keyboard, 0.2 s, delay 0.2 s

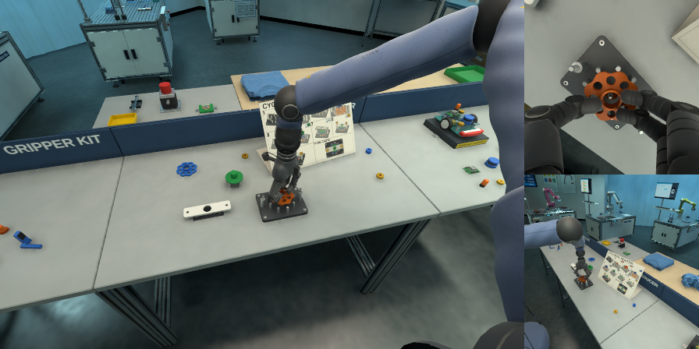R 72 681 599, -1 100 1, 57 0 82, 23, tips 0 -25 159, 15 22 160, -15 17 160. Base. Head -13 44. Camera 747, 0 70 71, 100 0 0

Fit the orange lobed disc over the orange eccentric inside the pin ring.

> d1 f4 x15
